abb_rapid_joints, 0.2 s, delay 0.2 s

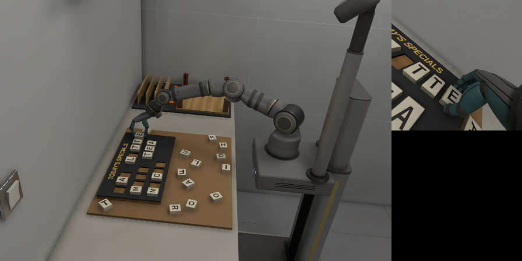R joints 30 72 42 46 -29 36 -4, 704 -78 50, 0 17 -98, 100 1 0, 34, tips 13 14 105, 18 61 105, 4 61 105. Torso joints 573. Base. Camera 394 1312 939, 3 -86 -52, -100 -7 6
MoveAbsJ [29.6,72.2,42.3,46.2,-29.2,36.1,-3.9], vmax, fine, tool0;
g_MoveTo 34.3;
Set_thumb [12.9,14.1,104.6];
Set_index [18.0,60.9,105.5];
Set_middle [3.6,61.1,105.5];
Set_torso [573.5];
Set_base [0.0,0.0,0.0];

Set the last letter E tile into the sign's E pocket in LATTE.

MoveAbsJ [29.3,73.1,42.2,45.7,-29.2,35.6,-4.2], vmax, fine, tool0;
g_MoveTo 19.5;
Set_thumb [14.8,38.4,98.6];
Set_index [16.6,45.0,101.5];
Set_middle [3.8,52.2,102.6];
Set_base [0.1,0.1,0.0];
